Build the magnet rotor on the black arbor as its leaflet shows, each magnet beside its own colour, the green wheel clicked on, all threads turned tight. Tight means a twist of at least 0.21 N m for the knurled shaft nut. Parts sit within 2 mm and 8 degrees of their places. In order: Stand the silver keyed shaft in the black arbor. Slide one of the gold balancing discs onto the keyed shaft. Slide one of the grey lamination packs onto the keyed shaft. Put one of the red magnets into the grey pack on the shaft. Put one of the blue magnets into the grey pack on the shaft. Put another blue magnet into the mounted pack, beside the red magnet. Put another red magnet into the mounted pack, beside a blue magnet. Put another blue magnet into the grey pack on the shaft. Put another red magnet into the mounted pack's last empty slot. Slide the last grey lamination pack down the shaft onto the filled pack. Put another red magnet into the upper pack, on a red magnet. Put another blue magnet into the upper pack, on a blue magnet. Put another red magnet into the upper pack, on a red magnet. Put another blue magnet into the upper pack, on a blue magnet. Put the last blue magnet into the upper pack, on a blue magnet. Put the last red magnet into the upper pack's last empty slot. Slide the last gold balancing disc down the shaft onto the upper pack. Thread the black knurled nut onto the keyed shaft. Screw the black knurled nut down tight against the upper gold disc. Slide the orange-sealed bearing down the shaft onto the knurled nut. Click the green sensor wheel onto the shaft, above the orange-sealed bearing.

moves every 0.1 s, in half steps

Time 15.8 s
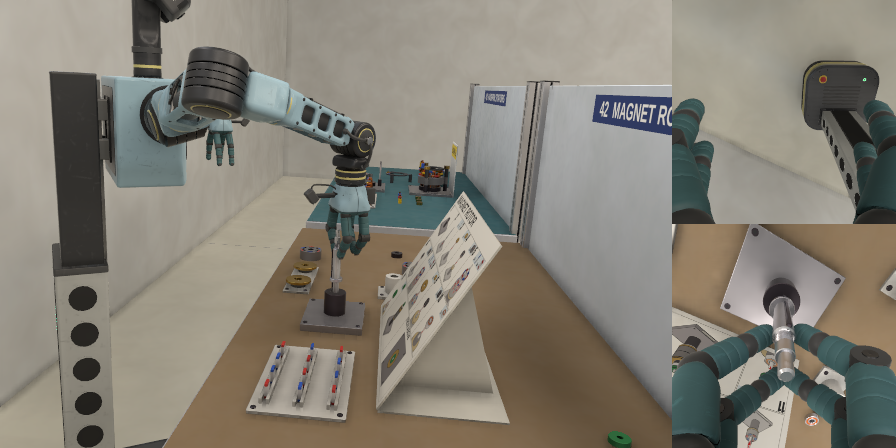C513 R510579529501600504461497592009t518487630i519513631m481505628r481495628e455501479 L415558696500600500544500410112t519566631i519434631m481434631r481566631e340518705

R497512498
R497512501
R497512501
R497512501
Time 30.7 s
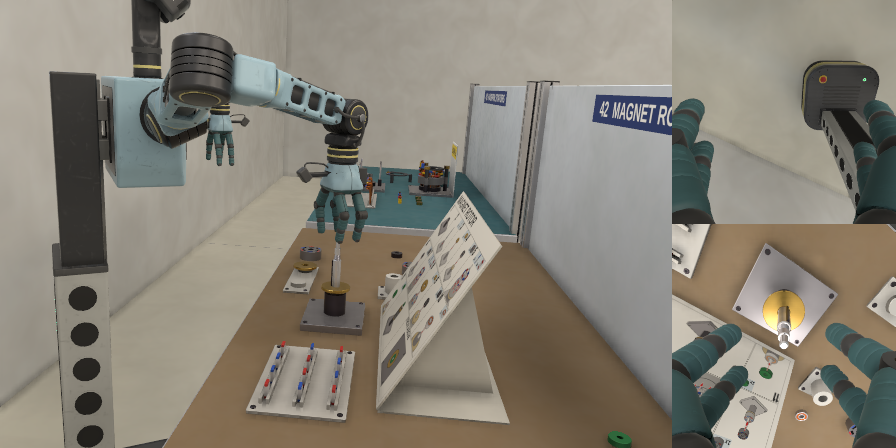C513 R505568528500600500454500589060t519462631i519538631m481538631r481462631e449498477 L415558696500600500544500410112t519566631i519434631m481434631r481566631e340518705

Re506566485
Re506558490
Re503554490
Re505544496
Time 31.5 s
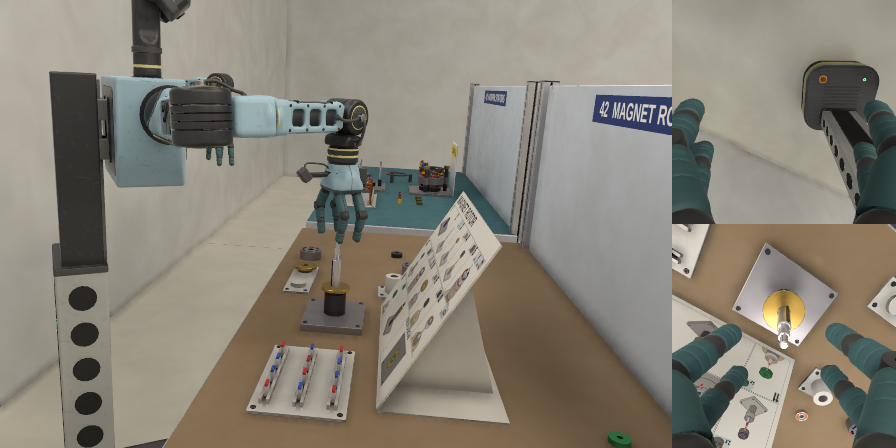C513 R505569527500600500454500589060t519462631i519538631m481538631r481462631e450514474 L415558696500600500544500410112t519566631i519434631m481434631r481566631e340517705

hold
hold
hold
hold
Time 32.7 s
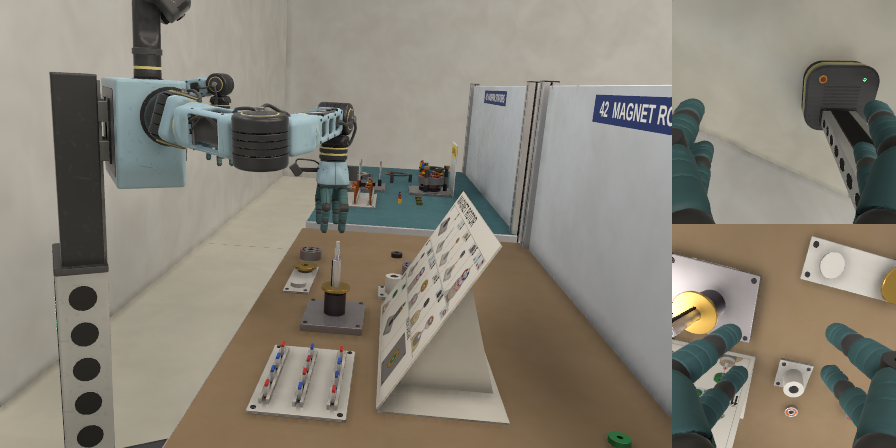C513 R501572560500600499487501599060t519462631i519538631m481538631r481462631e471523487 L415558696500600500543500410112t519566631i519434631m481434631r481566631e340518705

R476538633503536499500e580532598
R477540631502536501500e574528606
R477538631503536499500e564530611
R477538631501538498500e555532615
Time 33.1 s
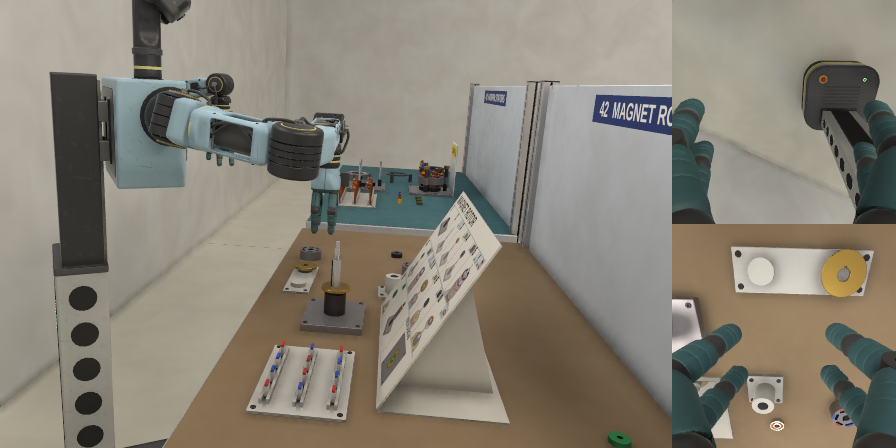C513 R497579582500600499508501600060t519462631i519538631m481538631r481462631e484528505 L415558696500600500543500410112t519566631i519434631m481434631r481566631e340518705

R477538631501538498500
R477540631503536499500
R477540631503536499500
R477540631504536497500
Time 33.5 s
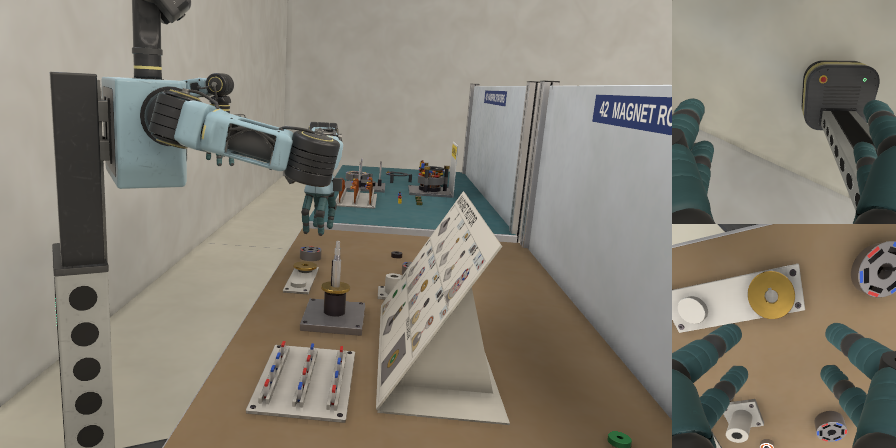C513 R493585605499600499530502596060t519462631i519538631m481538631r481462631e491534526 L415558696500600500544500410112t519566631i519434631m481434631r481566631e340518705

R478540630504538497500
R477542627502538497500
R480548617501538498500
R482556602503536499500e477520602
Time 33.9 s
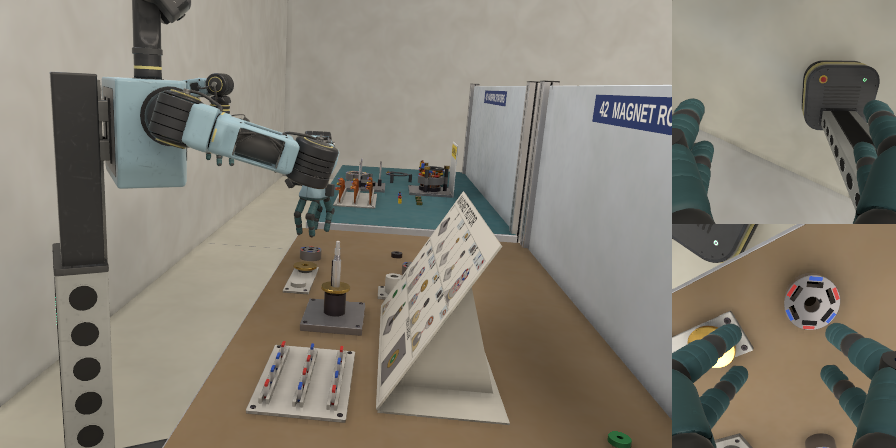C513 R490593626499600498550502587060t519462631i519538631m481538631r481462631e490538548 L415559696500600500544500410112t519566631i519434631m481434631r481566631e340518704

R487562568504530497500
R494562536504522497500
R499544511
hold
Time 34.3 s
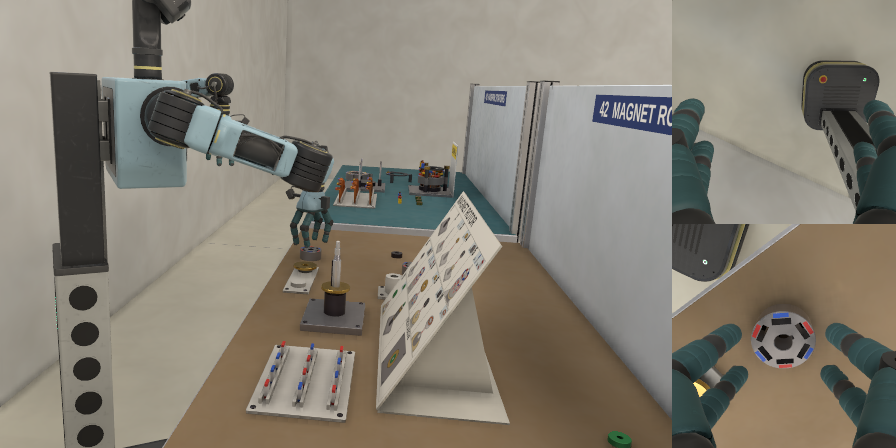C513 R489602633500600499560501580060t519462631i519538631m481538631r481462631e487542557 L415559696500600500544500410112t519566631i519434631m481434631r481566631e340518705

hold
hold
hold
R499504497
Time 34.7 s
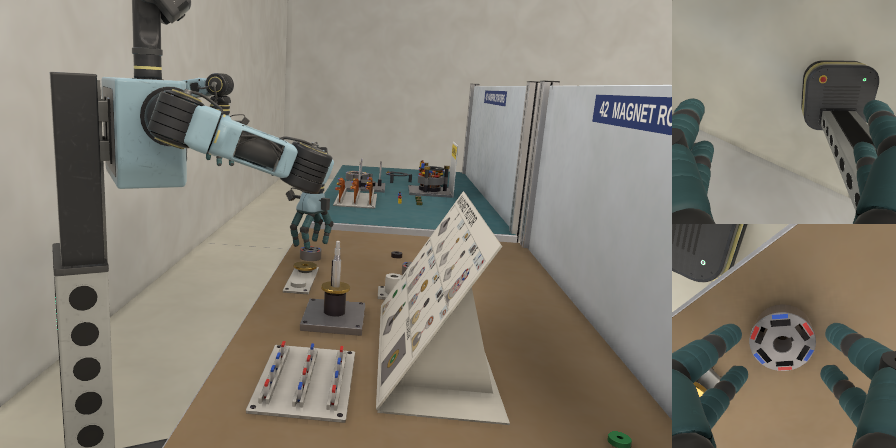C513 R489603633500600500560500580060t519462631i519538631m481538631r481462631e486542557 L415559696500600500544500410112t519566631i519434631m481434631r481566631e340518704

R500508496500502500500
R500510496
R499512497
R497522496
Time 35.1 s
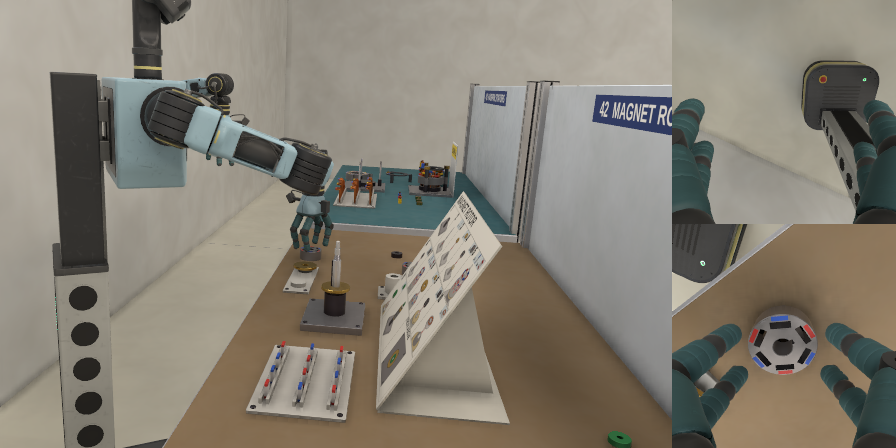C513 R489605633500600499561500579060t519462631i519538631m481538631r481462631e486543557 L415559696500600500544500410112t519566631i519434631m481434631r481566631e340518705

R497530496
R499530497
R499522497
hold
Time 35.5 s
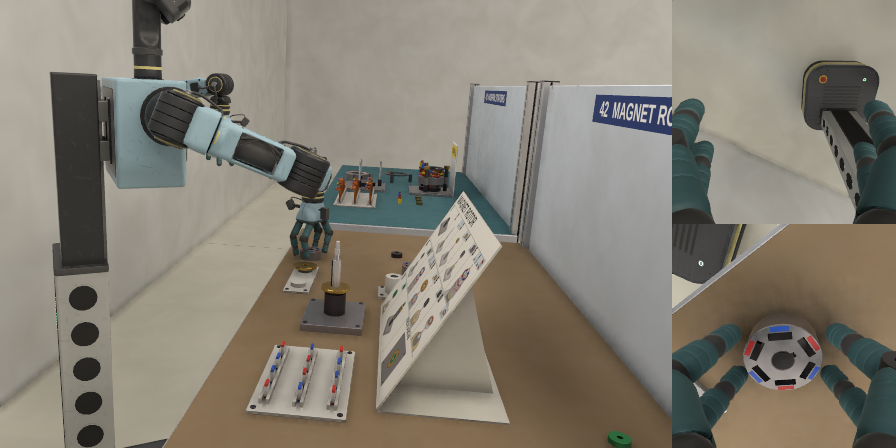C513 R489609633500600499561501579060t519462631i519538631m481538631r481462631e485545557 L415559696500600500544500410112t519566631i519434631m481434631r481566631e340518705

hold
hold
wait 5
Rt500512500i500488500m500488500r500512500
hold
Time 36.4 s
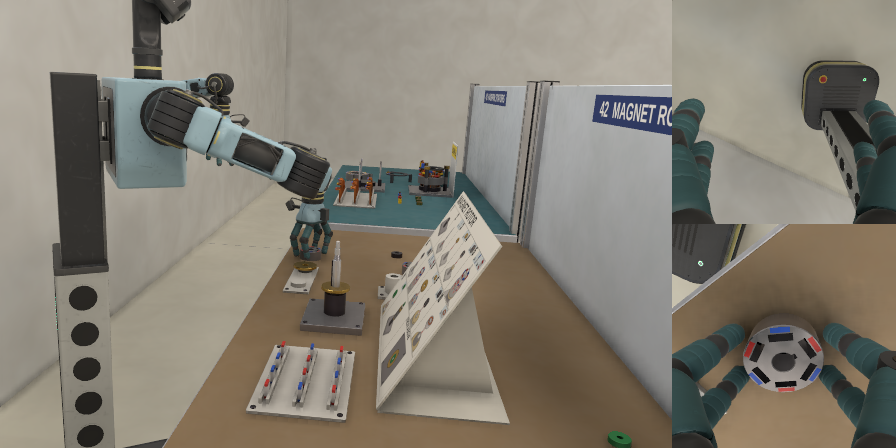C513 R489609633500600499561500579050t519467631i519534631m481533631r481467631e485545557 L415559696500600500544500410112t519566631i519434631m481434631r481566631e340518705

Rt500512500i500488500m500488500r500511500
Rt500504499i500493498m500493498r500508498
Rt500511497i500480494m500480494r500520494
Rt500519493i500469488m500468488r500531488
R500484496502496501500t500520493i500469488r500532488
R500460491502490501500t499519495
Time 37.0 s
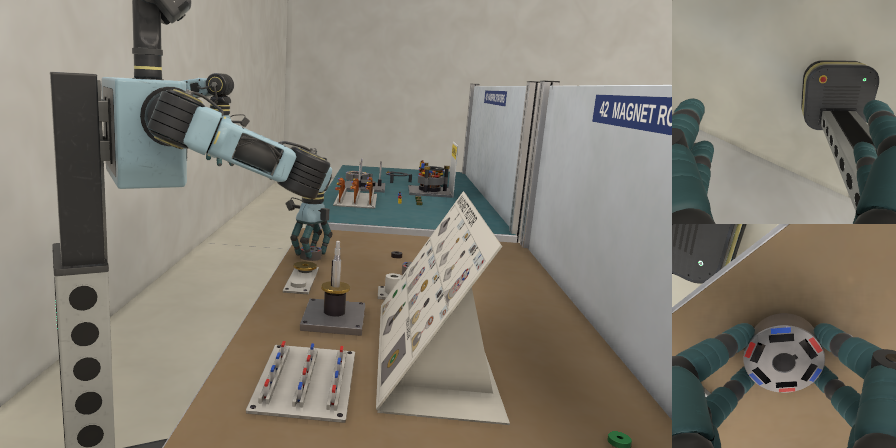C513 R489609633500600500560500580041t520472630i519529631m481529631r481471631e485545557 L415559696500600500544500410112t519566631i519434631m481434631r481566631e340518705

R504436472501478498500t499518495
R508424440501468498500
R512424408500458500500
R517432384499454502500
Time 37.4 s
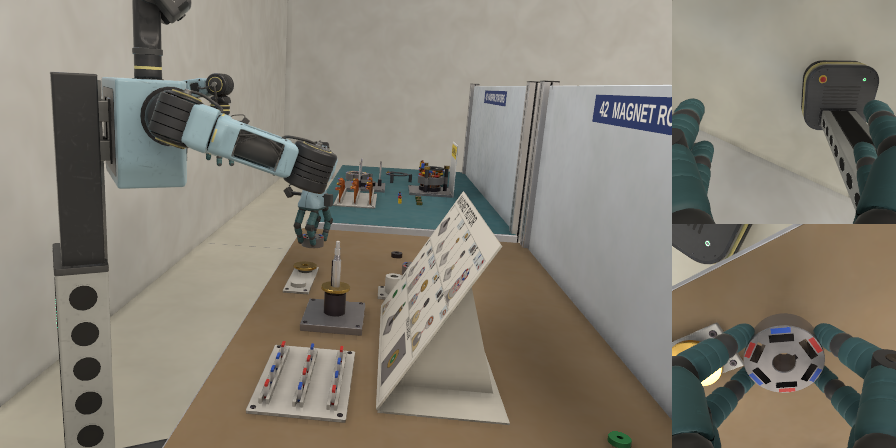C513 R490597623501600501544499590041t519472630i519529631m481529631r481471631e489541548 L415559696500600500544500410112t519566631i519434631m481434631r481566631e340518704

R519440371499452502500e515462383
R519444368499454502500
R519444368497454501500
R519446368497452501500
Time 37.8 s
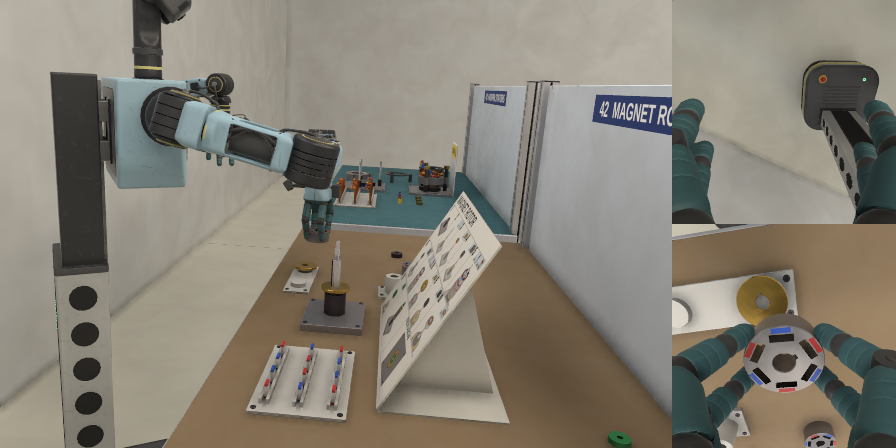C513 R494588601500600501518499598041t519472630i519529631m481529631r481471631e490535527 L415559696500600500544500410112t519566631i519434631m481434631r481566631e340518704

R520446367497452501500
R520446367497452501500
R520448367497452501500
R519448368497452501500
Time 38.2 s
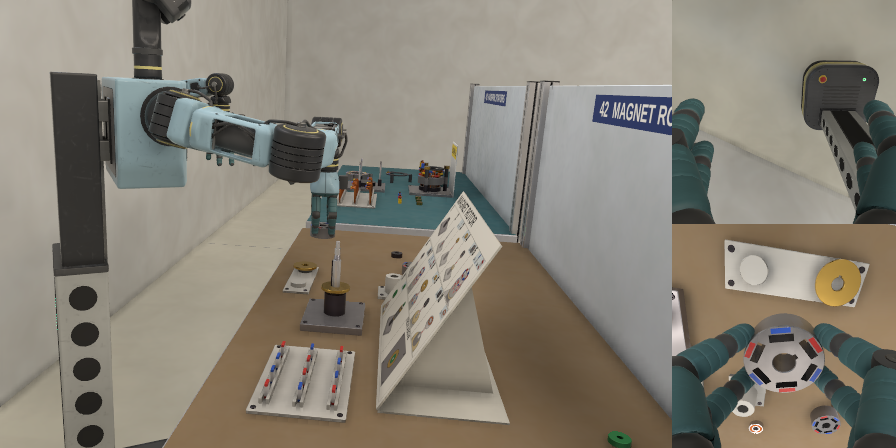C513 R497579580500600501490499600041t519472630i519529631m481529631r481471631e485529506 L415558696500600500544500410112t519566631i519434631m481434631r481566631e340518704

R519448368497452501500
R519446368500454500500
R519446368500454500500
R519446368498452499500
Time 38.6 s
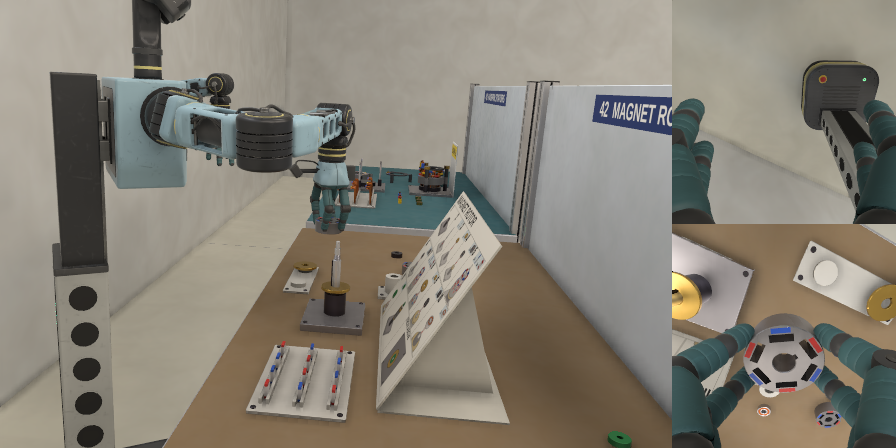C513 R501571558500600501464499593041t519472630i519529631m481529631r481471631e472523489 L415558696500600500544500410112t519566631i519434631m481434631r481566631e340518704

R519446368497452501500
R519446368497452501500
R518454377497452501500
R516468390498452499500
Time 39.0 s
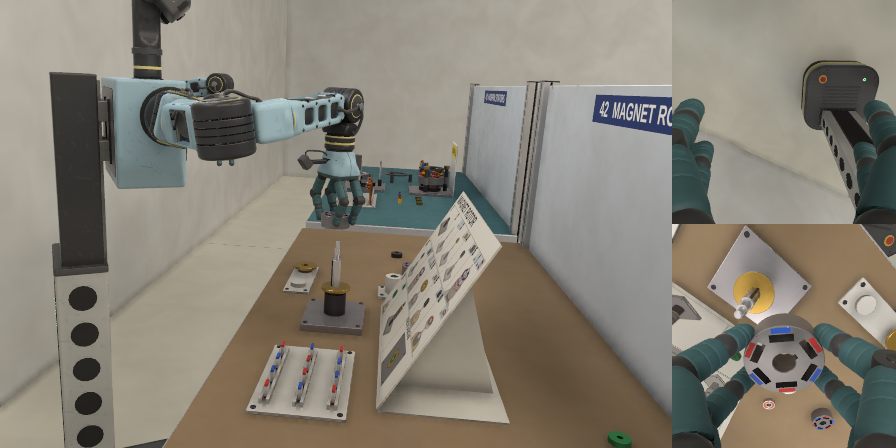C513 R504563537500600501439499579041t519472630i519529631m481529631r481471631e458518478 L415558696500600500544500410112t519566631i519434631m481434631r481566631e340518705

R511492415498456499500
R506518444498462499500
R502528471498472499500e484504491
R500520488
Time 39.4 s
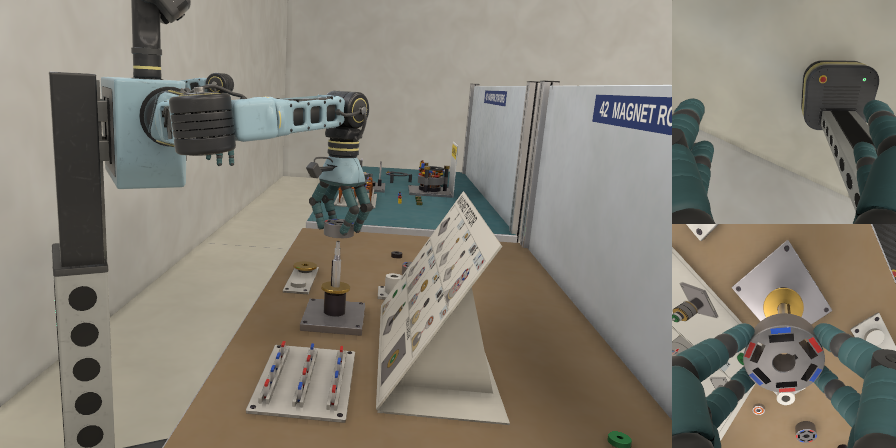C513 R506566527500600500424500565041t519472630i519529631m481529631r481471631e451516475 L415558696500600500544500410112t519566631i519434631m481434631r481566631e340518705

R497508496500494500500
R497500498
hold
hold
hold
